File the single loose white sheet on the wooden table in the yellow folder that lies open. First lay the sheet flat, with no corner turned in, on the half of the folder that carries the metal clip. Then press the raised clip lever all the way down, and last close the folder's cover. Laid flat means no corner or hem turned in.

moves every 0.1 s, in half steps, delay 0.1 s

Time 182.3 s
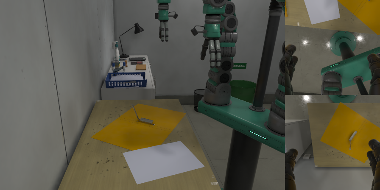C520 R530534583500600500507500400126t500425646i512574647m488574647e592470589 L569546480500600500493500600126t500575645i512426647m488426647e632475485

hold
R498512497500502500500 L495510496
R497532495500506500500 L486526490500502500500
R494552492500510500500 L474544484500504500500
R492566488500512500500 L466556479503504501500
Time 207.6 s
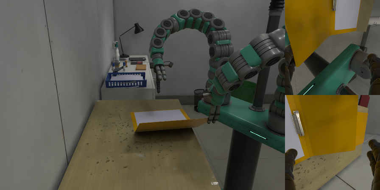C520 R524589531506571430507430429126t500425645i512574647m488574647e563512617 L577601488494576565493435576126t500575646i512426647m488427646e633513434

L490436592497500499500
L491446596497502499500
L491456596497500499500e488468567
L490470592497500499500
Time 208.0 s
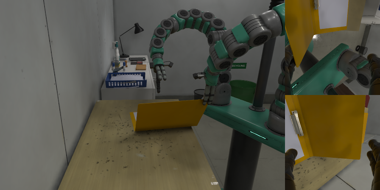C520 R524589532506571430507430429126t500425645i512574647m488574647e563512617 L575586510495579561493438578126t500575646i512426647m488427646e632501451

L491478586
L492486581498500501500
L492494573
L492498569498498501500
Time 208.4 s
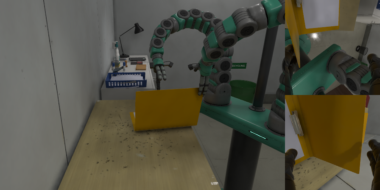C520 R524589532506571430507430429126t500425645i512574647m488574647e563512617 L573582528495580559493441580126t500575646i512426647m488427646e629496465

L494502565
L495506557498500501500
L496508551
L494510548500500500500
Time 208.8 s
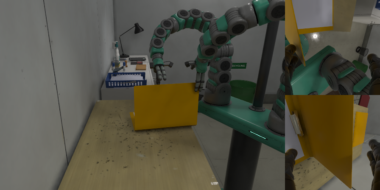C520 R524589532506571430507430429126t500425645i512574647m488574647e563512617 L572583541495582558493442581126t500575646i512426647m488427646e625494475

L494512548500500500500
L496512544
L498512540
L498508526
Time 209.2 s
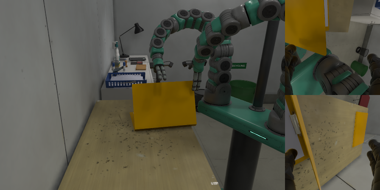C520 R524589532506571430507430429126t500425645i512574647m488574647e563512618 L571585550495582557493442581126t500575646i512426647m488427646e621495483

hold
hold
hold
hold
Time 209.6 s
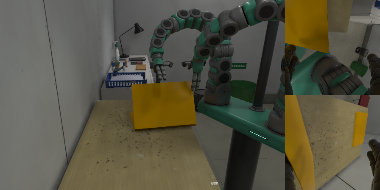C520 R524589532506571430507430429126t500424645i512574647m488574647e563512618 L570586553495582558493442581126t500575646i512426647m488427646e620495485

R495508518500496500500 L504492478
R489518537502492499500e486510515 L508484455e519494465
R484526550502490499500e482516523 L509480435e526492450
R484534557502490499500 L510480420496500498500e530492448
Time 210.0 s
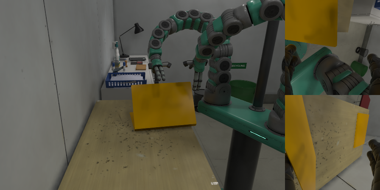C520 R523591537509571430509430429126t500424645i512574647m488574647e562513620 L571584547494581558493442581126t500575646i512426647m488427646e623494482

R484546562503492501500 L509484404491498497500e532486458
R487560565 L505488392483498497500e531480474
R490572560 L504492386479498498500
R492576552506500501500 L502494384478498496500
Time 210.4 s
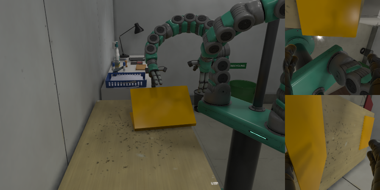C520 R520600548512572431512430429126t500424645i512574647m488574647e558520627 L573581529494585553491447584126t500575646i512426647m488427646e629492472

R492574542 L502498384477498494500
R494570533 L501498382476498497500
R497564527503500501500 L502498384476500497500
R498556521t500501501 L502496384478500496500e503490483
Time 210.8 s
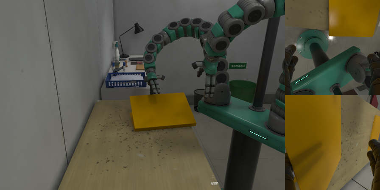C520 R518618558512573432512431428126t500424645i512574647m488574647e554530633 L574580501495593538488462592126t500575646i512426647m488427646e633488469

R498550518503500501500 L500496384478498496500e500492483
R499546516 L502498384477498494500e498492487
R497538517503500501500 L502500384475498495500e495494489
R497528517 L501498385476498497500e492496488
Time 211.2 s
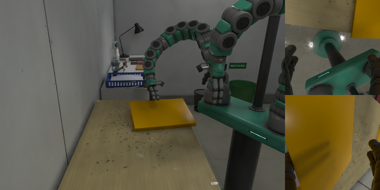C520 R518628562512573433512432428126t500425646i512574647m488574647e551537636 L574580476497597523486477596126t500575646i512426647m488427646e634487465

R496520519 L502498387478498496500
R496514519 L503500391478498496500
R496508519 L503500406481498496500
R496502519t500500499 L501500421483498497500
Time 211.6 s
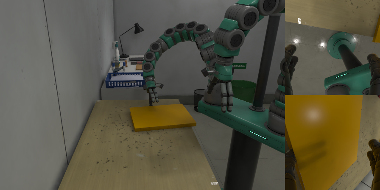C520 R517632566511574434512433427126t500425646i512574647m488574647e550540638 L575579452499600509484491598126t500575646i512426647m488427646e633486461

R497500517503500501500 L501498438487498499500
R497498514506500501500 L500498454490500500500
R499492506513500501500 L500500476493500500500
R502486496519500504500
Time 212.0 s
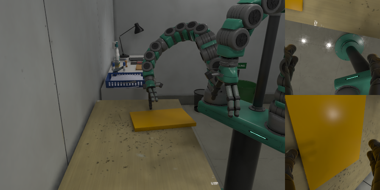C520 R516632569511575435513434426126t500425645i512574647m488574647e551539639 L575579441500600502483498599126t500575646i512426647m488427646e631486459

R507486485528500505500
R514492478535500505500 L500500500
R526500467541500506500
R535510459546500507500
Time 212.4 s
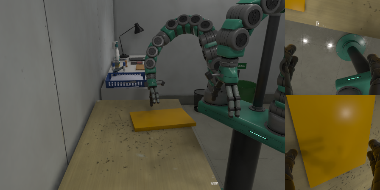C520 R518630567509587451514450415126t500425645i512574647m488574647e550526626 L575579440500600500483500599126t500575646i512426647m488427646e631486460

R539520454546500507500
R531522454542500508500
R524526454531500506500
R515526455521500505500
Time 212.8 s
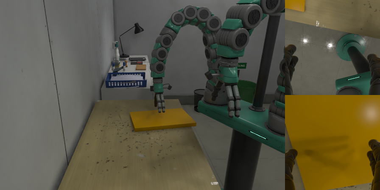C520 R526635558503599484517484403126t500425645i512574647m488574647e551512591 L575579440500600500483500599126t500575646i512426647m488427646e631486460

R507524461514500503500
R505518472508500502500
R503510486504500502500
hold
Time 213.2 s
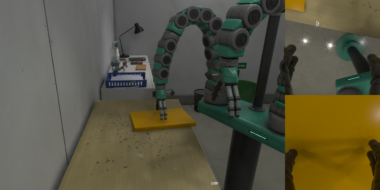C520 R527639551501600494516493402126t500425645i512574647m488574647e550513571 L575579440500600500483500599126t500575646i512426647m488427646e631486460

hold
R499510498
R499522498
R500522500
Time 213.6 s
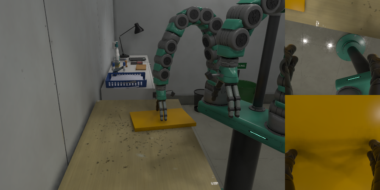C520 R527641551501600494517494402126t500425645i512574647m488574647e550513569 L575579440500600500483500599126t500575646i512426647m488427646e631486460

R501514502
R499508503502502499500
R499506506502506499500t500500501i500499500
R496506508502512499500
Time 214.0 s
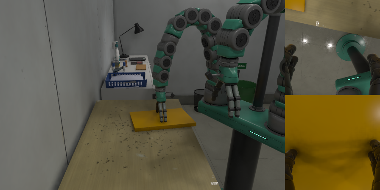C520 R527643551501600493516493402126t500425645i512575646m488575646e548515570 L575579440500600500483500599126t500575646i512426647m488427646e631486460

R494506512503516501500
R491506516502520499500m500498501
R489508520500524500500i500498501m500497501
R488508521500530500500i500497501
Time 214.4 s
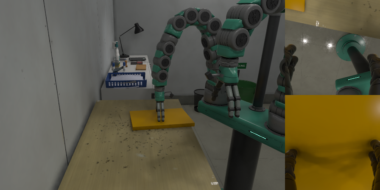C520 R525643553500600493505493400126t500425646i512576646m488576646e548515570 L575579440500600500483500599126t500575646i512426647m488427646e631486460

R487506524502534499500m500496501
R485506527502536499500
R483508529502538499500i500497501
R482508527500536500500
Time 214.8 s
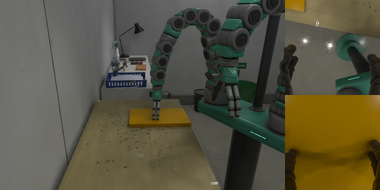C520 R522643558499600494486494401126t500424646i512575646m488575646e547515572 L575579440500600500483500599126t500575646i512426647m488427646e631486460

R484506523500532500500i500496502
R488506521502530499500m500497502
R491508518502526499500
R491508516500520500500t500500499
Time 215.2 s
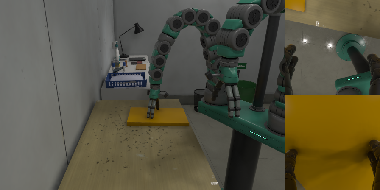C520 R518643563498600494462494408126t500425646i512575646m488574647e546516574 L575579440500600500483500599126t500575646i512426647m488427646e631486460

R494506512500516500500
R498506508502512499500t500499499
R501508504
hold
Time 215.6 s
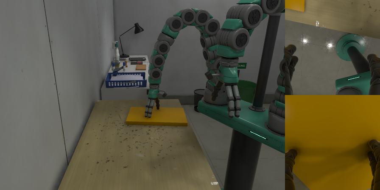C520 R517643565497600494454493412126t500425645i512574647m488574647e545516575 L575579440500600500483500599126t500575646i512426647m488427646e631486460

R501506502
hold
R499506503502506499500m500497500
R498506504502510499500i500496501
R499506506502514499500t500500501
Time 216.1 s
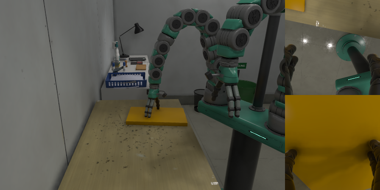C520 R517643565497600494452493412126t500425645i512574647m488573647e545516575 L575579440500600500483500599126t500575646i512426647m488427646e631486460

R497506507502516499500i500496502
R496506508502522499500
R497506509501526497500m500500501
R497506509499530498500i500497501
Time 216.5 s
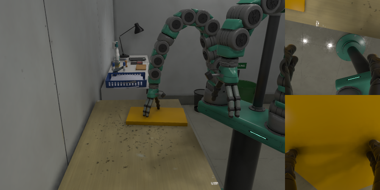C520 R516643566496600495444494418126t500425646i512574647m488572647e545516574 L575579440500600500483500599126t500575646i512426647m488427646e631486460

R495506511500532500500e498506487
R497506509502530499500m500500501
R498506508502526499500m500501500
R500506507500520500500i500499500m500501499
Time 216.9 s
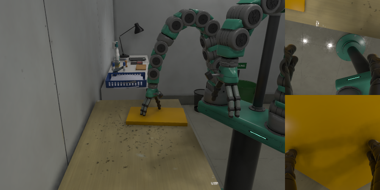C520 R515643568496600496427494432126t500424646i512572647m488573647e545516572 L575579440500600500483500599126t500575646i512426647m488427646e631486460

R500506507500516500500t500501500
R501506504499510498500
R503506501499506498500i500500501
Rt500501500i500501500
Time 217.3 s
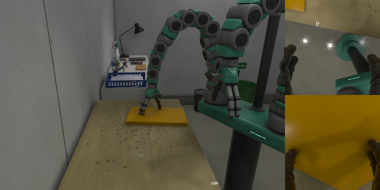C520 R514643569495600496421494439126t500424645i512572647m488574647e544516571 L575579440500600500483500599126t500575646i512426647m488427646e631486460

hold
R503504501 L499502503
R503496501 L496506519502500499500
R502486499 L495512538503502501500
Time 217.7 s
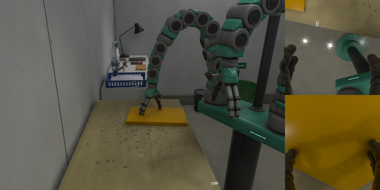C520 R514643569495600496421494439126t500424645i512573647m488574646e544516571 L575580441500600500483500599126t500575646i512426647m488427646e631486460

R496470498 L491518555503504501500
R491460497500498500500 L491522567504504499500
R482466495500484500500i500501499 L486528582504504499500
R474480494500468500500 L486532595506504501500e486508536
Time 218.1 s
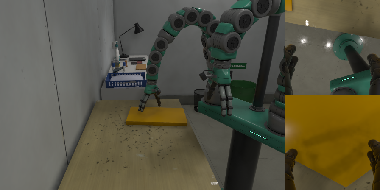C520 R513637569495600496421494439126t500425645i512573647m488574646e547512571 L573583451500600502485498599126t500575646i512426647m488427646e629487465

R461490493500458500500i500501500 L483534606507506503500
R452494490498454501500 L482536615508508502500
R449498489500452500500 L481538617507506500500
R448498488500450500500 L481538617507506500500
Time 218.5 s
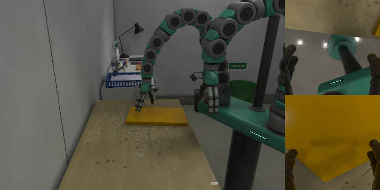C520 R504634567497600495444494417126t500425645i512574647m488574646e543512573 L569591476500600506490494599126t500575646i512426647m488427646e624489475

R447498486498450501500 L483538619508506502500
R450500488498452501500 L481540620508506502500
R457502491500456500500 L480540619508506502500e464522549
R465506492500462500500 L480540619508508502500
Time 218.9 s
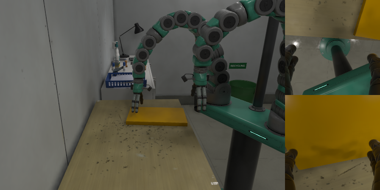C520 R494634564499600494477494403126t500425645i512574647m488574646e534515576 L565600501501599510495490599126t500575646i512426647m488427646e617492489

R471514493499474503500 L480538619508508502500
R479522495499484503500 L480538619508506502500
R492528496 L480538619508506502500
R497526499500498500500 L480542619508506502500
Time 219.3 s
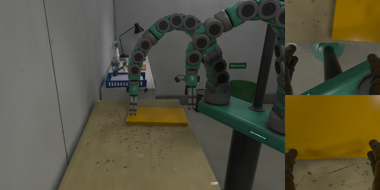C520 R488637563500600494494494400126t500425645i512574647m488574646e528519577 L561608526501599515500485599126t500575646i512426647m488427646e609498502

R500516500 L481546613508506502500
L483552602509506503500
L489566578508506502500
L493572553
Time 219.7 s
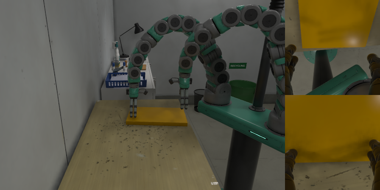C520 R488640563500600494495494400126t500425645i512574647m488574646e527521576 L558616547501598519504481598126t500575646i512426647m488427646e601505516

L495568528
L498562511
L499548503
L498532501
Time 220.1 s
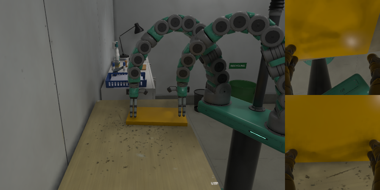C520 R488640563500600494494494400126t500425645i512574647m488574646e527521576 L557632554502598520505480598126t500575646i512426647m488427646e593515522

L498516501
L500506500
hold
hold
R500508500 L500506500
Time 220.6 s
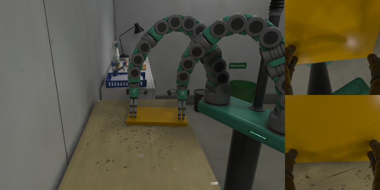C520 R488640563500600494494494400126t500425645i512574647m488574646e527521576 L557635555501598521505479598126t500575646i512426647m488427646e592517523

R500514500 L500514500
R500516500 L498516501
R500512500 L497512499
R499508503500502500500 L498510497500502500500e490508490
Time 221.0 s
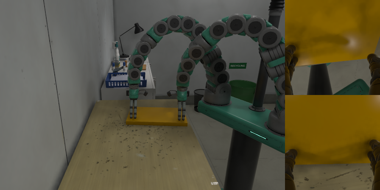C520 R488642563500600494495494400126t500425645i512575647m488574646e526522576 L557637555501598521505479598126t500575646i512426647m488427646e591519523

R499506506502504499500 L497508495503506501500
R497506509502508499500i500498500 L493508490504508499500
R496506515502512499500t500499500m500498501 L488508486504512499500
R496506522500516500500i500496501 L486508483504516499500
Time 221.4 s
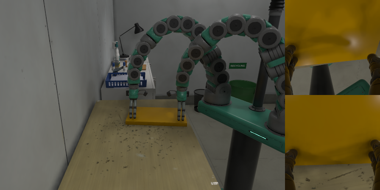C520 R488643563500600493493493400126t500426645i512576646m488576646e525523578 L557637554501598519507481598126t500575646i512426647m488426646e590519522

R497506527500520500500m500497501 L485508481503520498500
R497506531502524499500m500496502 L482508478503522498500
R498506533502526499500i500496502 L480508475504526499500
R499506534500526500500 L477508474504526499500
